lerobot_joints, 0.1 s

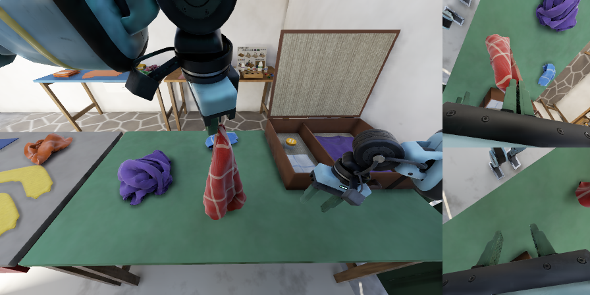R joints 122 68 -106 124 -80 74 -108, 384 -273 970, -5 22 -97, 33 92 19, 50. L joints 140 17 -85 103 104 -96 18, 424 20 1208, 30 0 -95, 89 36 28, 3. Torso joints 454. Base. Head 0 41. Camera 169 0 1377, 75 0 -66, 0 -100 0
{"right_j1.pos": 121.7, "right_j2.pos": 68.4, "right_j3.pos": -106.3, "right_j4.pos": 123.9, "right_j5.pos": -79.9, "right_j6.pos": 74.3, "right_j7.pos": -108.1, "right_grip.pos": 45, "left_j1.pos": 140.5, "left_j2.pos": 17.5, "left_j3.pos": -84.7, "left_j4.pos": 103.0, "left_j5.pos": 103.6, "left_j6.pos": -95.9, "left_j7.pos": 17.6, "left_grip.pos": 2, "t1.pos": 454.3, "forward.pos": 0.0, "left.pos": 0.0, "turn_left.pos": 0.0, "pan.pos": -0.1, "tilt.pos": 41.4}

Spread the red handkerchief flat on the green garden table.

{"right_j1.pos": 120.4, "right_j2.pos": 67.2, "right_j3.pos": -105.1, "right_j4.pos": 121.7, "right_j5.pos": -76.7, "right_j6.pos": 71.0, "right_j7.pos": -102.6, "right_grip.pos": 45, "left_j1.pos": 140.5, "left_j2.pos": 17.5, "left_j3.pos": -84.7, "left_j4.pos": 103.0, "left_j5.pos": 103.6, "left_j6.pos": -95.9, "left_j7.pos": 17.6, "left_grip.pos": 5, "t1.pos": 454.3, "forward.pos": 0.0, "left.pos": 0.0, "turn_left.pos": 0.0, "pan.pos": -0.1, "tilt.pos": 41.5}
